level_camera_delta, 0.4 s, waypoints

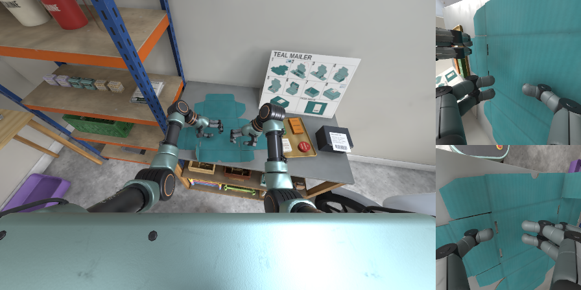R 102 640 384, -41 91 2, -91 -41 4, 42, tips 0 -31 130, 12 28 131, -12 28 131. L -4 648 442, 69 72 0, -72 69 0, 40, tips 0 30 129, 12 -28 131, -12 -28 130. Base. Head 0 60. Camera 687, 0 87 50, 100 0 0

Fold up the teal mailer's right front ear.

R551523461499500477498t500502500i500500501m500500500 L501528496500502499499t500499500i500500500m500500500 B500500501
